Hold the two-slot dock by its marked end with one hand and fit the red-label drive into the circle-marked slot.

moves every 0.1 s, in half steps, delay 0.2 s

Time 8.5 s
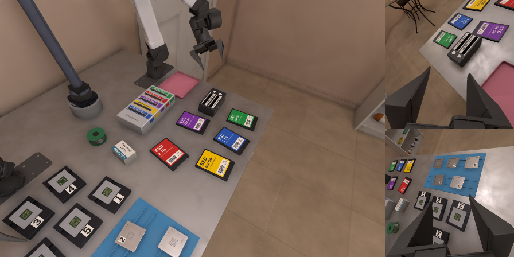C549 R438605264575564517495531405075 L524606419539558428413548492075

hold
R508500508494492502500 L501500497501502502500
R518498521485480505500 L501498493502504506500
R528496534476470506500 L503498492505508507500
R532494543471464508500 L506496489506508508500
R533496545471462508500 L506496489506508508500
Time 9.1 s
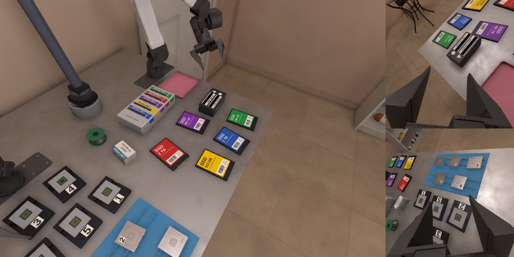C549 R439605266572566519501527404075 L524606419537559428412547493075

R531496546471462508500 L506496489506508508500
R530496544473462508500 L507498491504508509500
R531496546470462506500 L507498491504508509500
R532498543470462506500 L506498489504508509500
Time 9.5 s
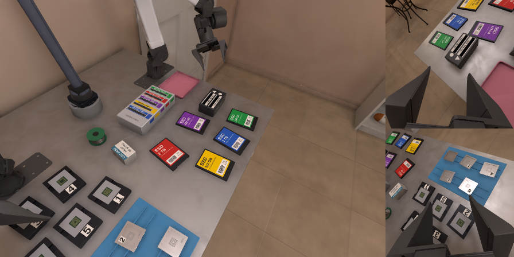C549 R445605274564573524522512403075 L524605417530563428410543500075

R532498543470462506500 L506498489506508508500
R532498543472462506500 L506498489506508508500
R533498545471462504500 L507500491506508508500
R533500545472462506500 L507500491504508509500
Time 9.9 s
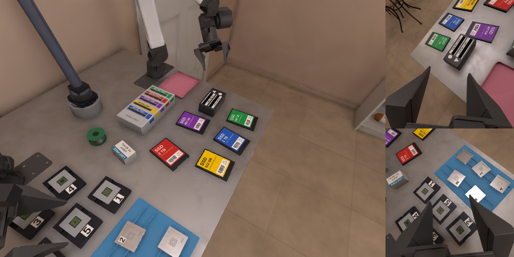C549 R450605282555580525544498410075 L525605415523566428408539506075

R533502545470464506500 L509502490505508511500
R532502543470464506500 L509502490506508508500
R532504543471462504500 L509502490506508508500
R532504543471462504500 L507504491506508508500
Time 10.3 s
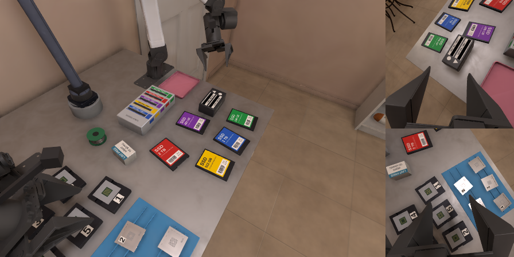C549 R455605290546586524563487424075 L526605413516568429407534512075

R532504543471462504500 L507506491506508508500
R531506546472462506500 L509506490506508508500
R529506546472462506500 L509506492506508508500
R532506547471462504500 L509506492506508508500
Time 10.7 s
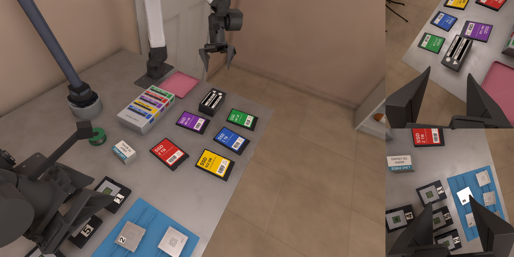C549 R460606298538591519579478443075 L527606411509571430406530518075

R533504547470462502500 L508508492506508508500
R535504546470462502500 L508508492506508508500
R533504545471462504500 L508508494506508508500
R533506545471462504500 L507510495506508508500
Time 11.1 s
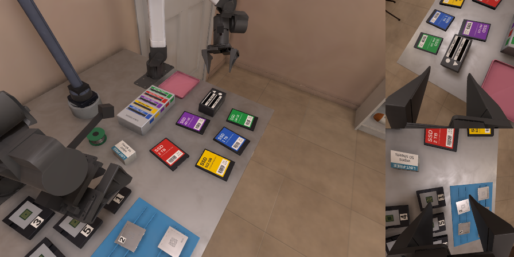C549 R465607307531595510592473470075 L528607410501574433406525525075

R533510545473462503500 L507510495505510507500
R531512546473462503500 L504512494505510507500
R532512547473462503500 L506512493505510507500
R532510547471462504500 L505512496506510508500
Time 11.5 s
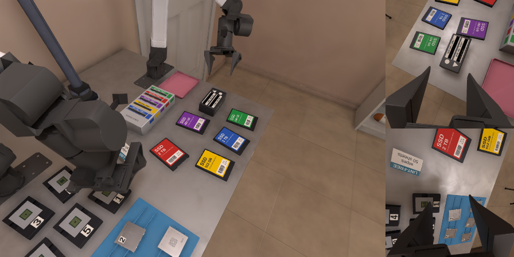C549 R469609314528596502596473492075 L529608409495575434407520530075

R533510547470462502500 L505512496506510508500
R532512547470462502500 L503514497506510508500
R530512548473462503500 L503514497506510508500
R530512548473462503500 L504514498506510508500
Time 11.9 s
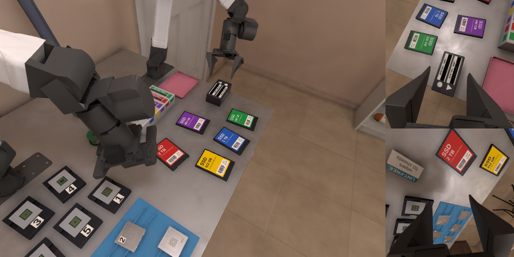C549 R475611322526596492595475519075 L530610408488577437408515535075

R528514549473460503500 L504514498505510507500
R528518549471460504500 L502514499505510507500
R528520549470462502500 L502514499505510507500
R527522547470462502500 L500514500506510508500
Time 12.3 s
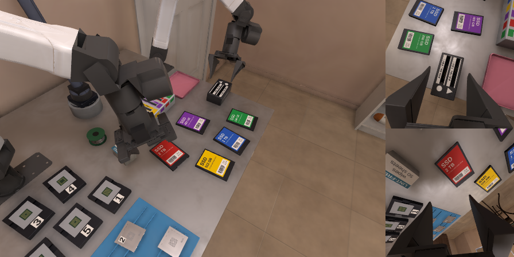C549 R480613330528595483588482543075 L530612408481578440409509541075

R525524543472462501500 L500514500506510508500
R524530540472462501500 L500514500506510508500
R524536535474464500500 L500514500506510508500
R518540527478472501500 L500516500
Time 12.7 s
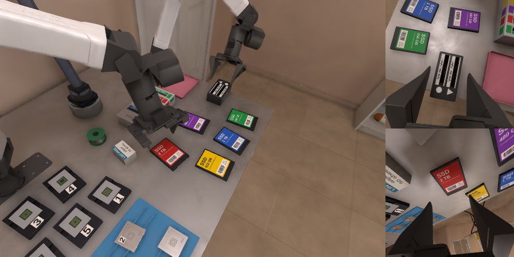C549 R484616338532591474576492564075 L530614408474579444411504546075

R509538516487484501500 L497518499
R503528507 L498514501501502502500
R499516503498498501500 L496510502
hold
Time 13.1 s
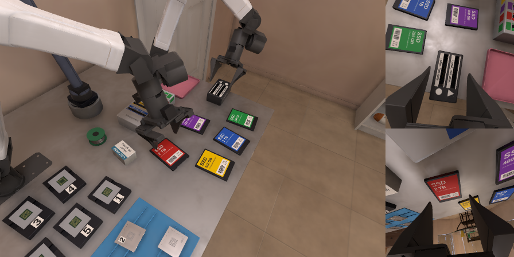C549 R486623342535588469566500575075 L530617408470579446413500549075

hold
R497508499 L499506503
R495514498497498503500 L506500515
R495520498495498504500 L516492526499500503500
R493522499494496507500 L528490538499500503500
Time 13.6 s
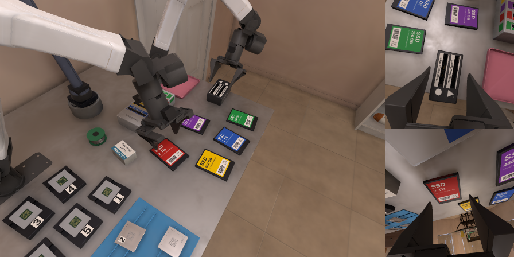C549 R486623342535588469566500575075 L530617408470579446413500549075

R492524497494496507500 L532496547500500504500
R491524495494498507500 L532502547500500504500
R494524496 L528506544500500504500
R496522500 L523506538500500504500
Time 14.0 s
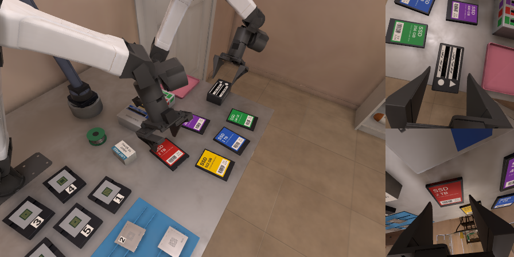C549 R485626342533589468565503576075 L534616413469578446413499549075

R498520501 L518506531
hold
L505502511
hold
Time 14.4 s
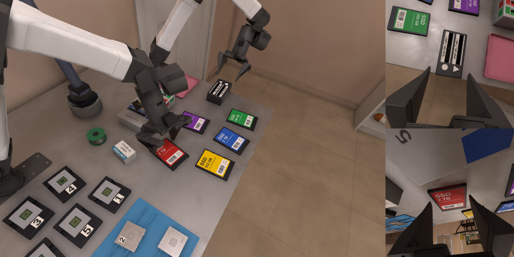C549 R485629341532589467564505576075 L538616420467577445413497549075

R497506499
L501504502498500501500
R496506502500500500500 L496514495
R497506503501502497500 L493526488496500500500
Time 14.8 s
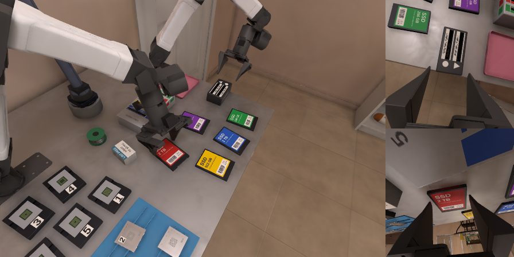C549 R485630341532589467564505576075 L538616421467577445413497549075

R495510504 L489538485494498501500
R493514503 L489540485
R495512504 L490534487
R497512503 L493526488
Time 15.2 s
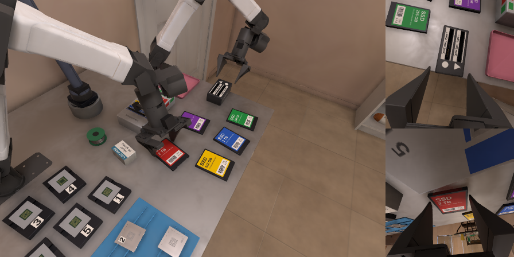C549 R484631342532589467565505576075 L537620419467576444412498548075

R495512504500500500500 L494518492
hold
hold
hold
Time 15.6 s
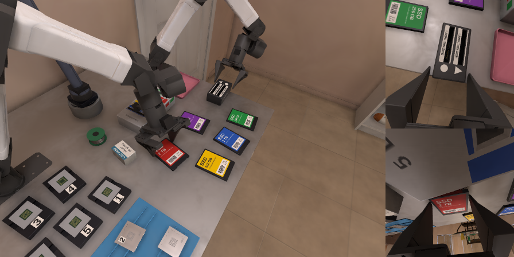C549 R484632342532588466565505576075 L536624418467575443412499548075

R496512502501500502460 L499504498499498503460
R496512502501500502460 L499504498499498503460
R495512504501500502460 L498502496498500501460
R495512504501500502490 L498502496498500501490
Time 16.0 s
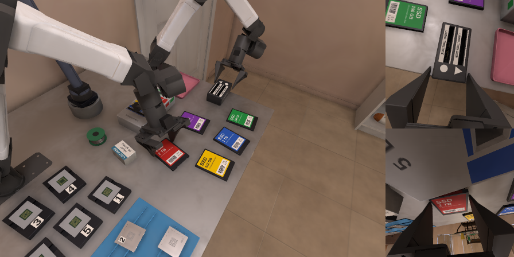C549 R484632342532588466565505576070 L536625418468575443412499548061

R494512502501500502490 L498504496499500503490
R494512502501500502490 L499504498499500503490
L499502498
hold
R494512502
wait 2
R497488503500500500500 L498478490498498501500
R499466503501500497500 L496454480497498499500
R491444500507498497500 L484434463496500495500
R484428498514494498500 L471426449495502489500
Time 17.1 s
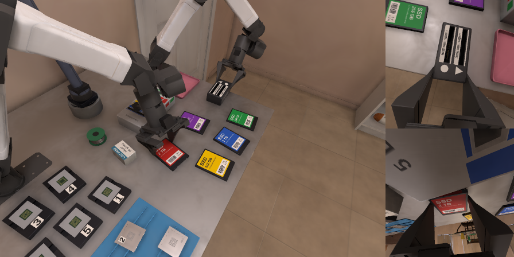C549 R484631342532588466565505576069 L536624417467575443412498548059

R477418501523490497500 L459426435495506478500
R471418498528488499500 L452432425495508469500
R462422499530486498500 L448438420493510464500
R455428502530484500500 L445446419494512461500
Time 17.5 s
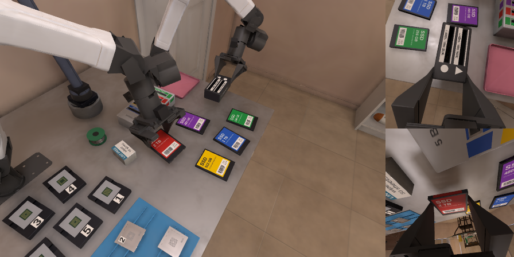C549 R480621342533591475562498578069 L532613409473578443414507550059

R451430502530484500500 L443450418493512459500
R450430500530484500500 L442454416493512459500
R450426500530484500500 L441456414493512459500
R450426500530484500500 L441460414494512461500
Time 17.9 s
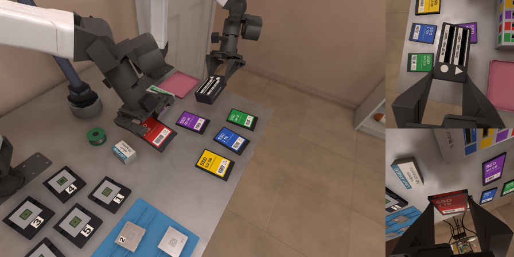C549 R473609342534594495555484582069 L523606396489582444422528556059

R449424503530486500500 L442462412494512461500
R453426503531486497500 L442466412495512459500
R463436505531486497500 L441468410495512459500
R476452506531484497500 L444470411494512457500
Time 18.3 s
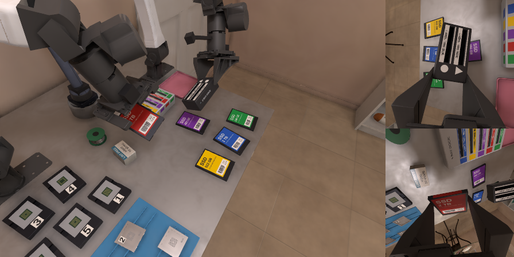C549 R464597342533593515548470582069 L514600382505582443436547562059

R491472508532484499500 L445470408494512457500
R499488507530486500500 L446472410492512458500
R501494506526488500500 L448478416492512462500
R502498506520490500500 L451486423494510466500
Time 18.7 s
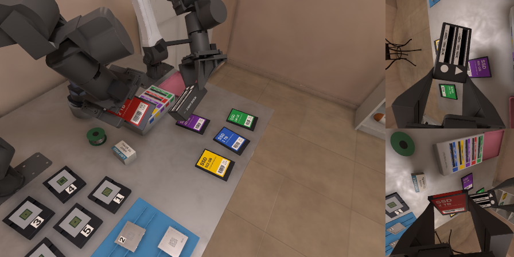C549 R460590343530589535541455579069 L504597367520578441455561566059

R502498504513494499500 L457490436494508470500
L466490447493506475500
L476488460493506475500
R503500501 L485486471491508475500
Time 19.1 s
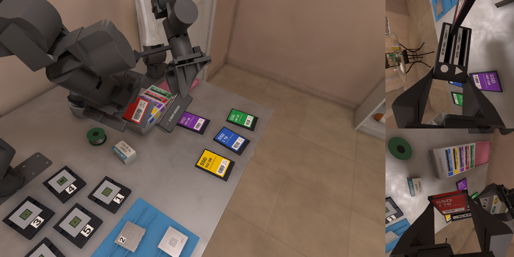C549 R460590344528585545537447576069 L496596356531573439472568567059

L494486481491506480500
hold
hold
hold
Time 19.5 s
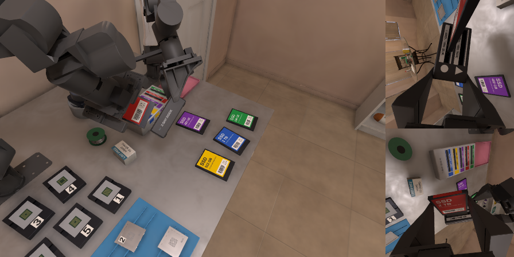C549 R460590344528585545538447576069 L493596352537568437484572568059

R515498504498496501500
R526496509496492502500
R532496508496494502500
R526494509
hold
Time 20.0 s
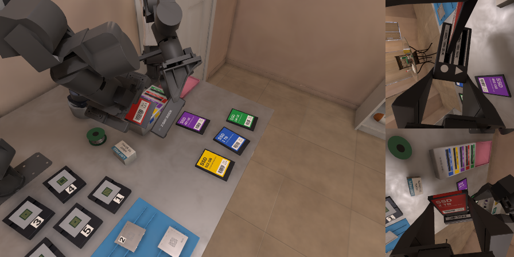C549 R462590344526586544537449578069 L493596352537568437484572568059

hold
hold
R506496504499500498500
R509496505
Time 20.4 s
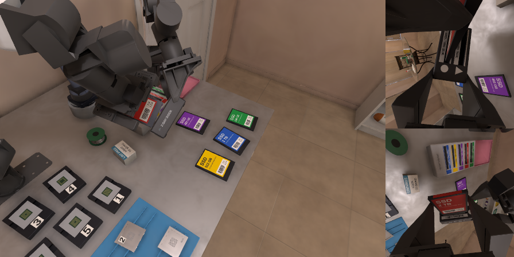C549 R464590345525586544536449578069 L493596352537568437484572568059

R513498501
R516502497502502499500
R516504497499506503500
R514502498498510505500
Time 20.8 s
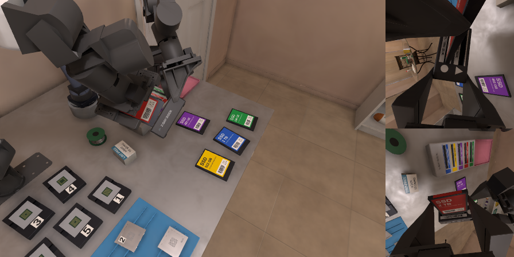C549 R465590345526586544537450578069 L493596352537568437484572568059

R519502503498512510500
R525504502497514508500
R532506499
R533506495 L498482490
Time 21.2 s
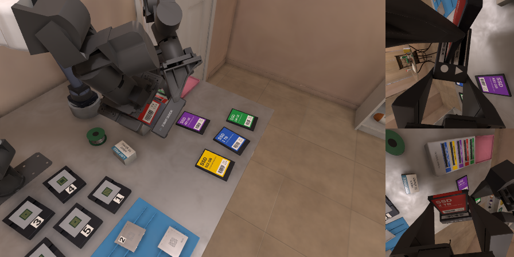C549 R467590345524588541543452577069 L493596353538568437484572568059

R534506492498504496500 L488478488489506500500
R535504489497504493500 L479476487488510503500
R522500495 L488478488490506502500
R512498497500500496500 L495480489491504500500
